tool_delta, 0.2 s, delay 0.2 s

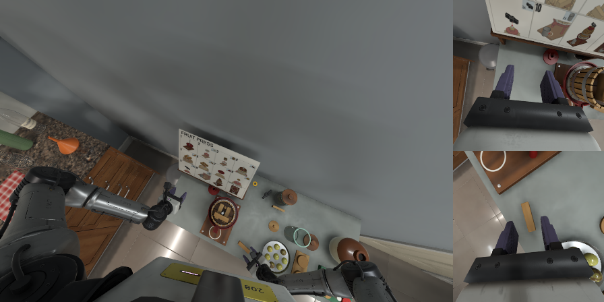R 122 927 -216, -41 81 43, 73 0 69, 44. L -238 782 74, 25 77 59, 92 0 -40, 50. Base. Head 11 69. Camera 1023, 0 93 36, 100 0 0

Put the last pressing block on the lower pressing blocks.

R475500500507500490500 L500499500 B500500500
